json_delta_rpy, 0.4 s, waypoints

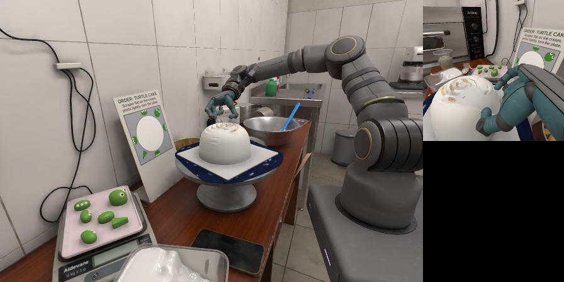R 419 -147 1013, -28 70 -66, 89 45 10, 23, tips 13 15 91, 14 64 92, 5 38 52. Base. Camera 324 469 1182, 20 -91 -35, -98 -20 -3

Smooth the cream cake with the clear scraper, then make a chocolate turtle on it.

{"arm": {"position": {"x": 22.7, "y": 20.8, "z": 2.3}, "rotation": {"roll": -6.4, "pitch": 5.1, "yaw": 2.1}, "grip": 0.10, "thumb": {"thumb_x": 1.0, "thumb_y": 7.0, "thumb_z": -1.0}, "index": {"index_x": 1.0, "index_y": -7.0, "index_z": -2.0}, "middle": {"middle_x": 0.0, "middle_y": 0.0, "middle_z": -0.1}}, "base": {"forward": -0.1, "left": 0.1, "turn_left": 0.0}}
